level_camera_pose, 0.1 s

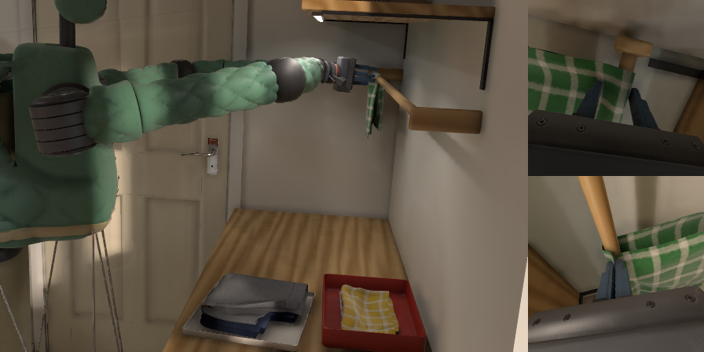R 367 156 2127, 97 8 23, -9 100 0, 2. L 406 165 2323, 99 7 9, 7 -100 0, 42. Base. Camera 1529, 1 23 97, 100 -5 0
R592539782597508523491600500002 L602541831599507509507400500042 B500500500

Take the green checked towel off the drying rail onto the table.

R592539782597508523491600500000 L602540831599507509507400500042
